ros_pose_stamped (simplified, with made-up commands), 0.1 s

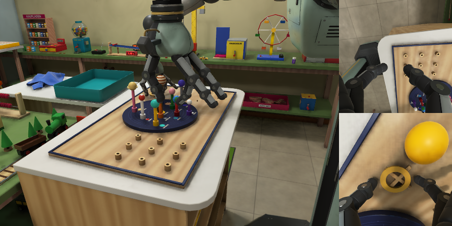R 649 -286 31, -2 -1 -100, -81 -59 3, 64, tips 0 -42 145, 23 102 129, 0 40 147, -23 101 130. L 407 360 251, 0 0 -100, 96 -28 0, 27, tips 0 23 145, 23 -103 129, 0 -22 146, -23 -103 129. Base. Camera 276 857 435, 24 -89 -40, -97 -25 -3
right_pose: {position: {x: 0.6490, y: -0.2856, z: 0.0311}, orientation: {x: 0.890, y: -0.455, z: -0.006, w: 0.011}}
right_gripper: {position: 0.0643}
right_thumb: {thumb_x: 0.0000, thumb_y: -0.0417, thumb_z: 0.1450}
right_index: {index_x: 0.0230, index_y: 0.1022, index_z: 0.1293}
right_middle: {middle_x: 0.0000, middle_y: 0.0403, middle_z: 0.1466}
right_ring: {ring_x: -0.0230, ring_y: 0.1013, ring_z: 0.1304}
left_pose: {position: {x: 0.4067, y: 0.3605, z: 0.2509}, orientation: {x: -0.801, y: -0.599, z: 0.000, w: 0.001}}
left_gripper: {position: 0.0273}
left_thumb: {thumb_x: 0.0000, thumb_y: 0.0233, thumb_z: 0.1446}
left_index: {index_x: 0.0230, index_y: -0.1026, index_z: 0.1293}
left_middle: {middle_x: 0.0000, middle_y: -0.0217, middle_z: 0.1464}
left_ring: {ring_x: -0.0230, ring_y: -0.1027, ring_z: 0.1290}
base: {forward: 0.0000, left: 0.0000, turn_left: 0.000}

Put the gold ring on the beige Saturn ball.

right_pose: {position: {x: 0.6487, y: -0.2859, z: 0.0283}, orientation: {x: 0.890, y: -0.455, z: -0.007, w: 0.011}}
right_gripper: {position: 0.0649}
right_thumb: {thumb_x: 0.0000, thumb_y: -0.0420, thumb_z: 0.1450}
right_index: {index_x: 0.0230, index_y: 0.1023, index_z: 0.1292}
right_middle: {middle_x: 0.0000, middle_y: 0.0406, middle_z: 0.1467}
right_ring: {ring_x: -0.0230, ring_y: 0.1025, ring_z: 0.1297}
left_pose: {position: {x: 0.4067, y: 0.3600, z: 0.2523}, orientation: {x: -0.801, y: -0.598, z: 0.000, w: 0.001}}
left_gripper: {position: 0.0281}
left_thumb: {thumb_x: 0.0000, thumb_y: 0.0232, thumb_z: 0.1444}
left_index: {index_x: 0.0230, index_y: -0.1027, index_z: 0.1290}
left_middle: {middle_x: 0.0000, middle_y: -0.0220, middle_z: 0.1464}
left_ring: {ring_x: -0.0230, ring_y: -0.1026, ring_z: 0.1291}
base: {forward: -0.0001, left: -0.0001, turn_left: 0.000}
